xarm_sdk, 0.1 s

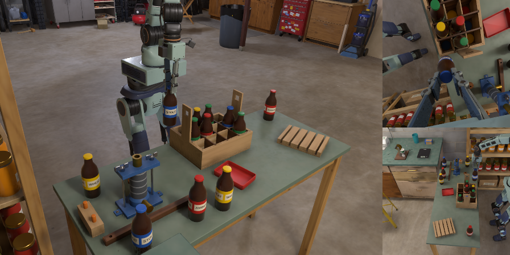R 387 -210 299, 0 -1 -100, 99 -12 0, 28. Base. Camera 1259 -1004 779, -60 63 -49, 71 70 5
arm.set_servo_cartesian([386.8, -210.1, 299.1, 179.8, 0.8, 82.8])
arm.set_gripper_position(171)
base.move(0.0, 0.0, 0.0)

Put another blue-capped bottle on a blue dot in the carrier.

arm.set_servo_cartesian([404.0, -168.3, 296.0, 179.7, 0.1, 82.8])
arm.set_gripper_position(0)
base.move(0.1, 0.1, 0.0)
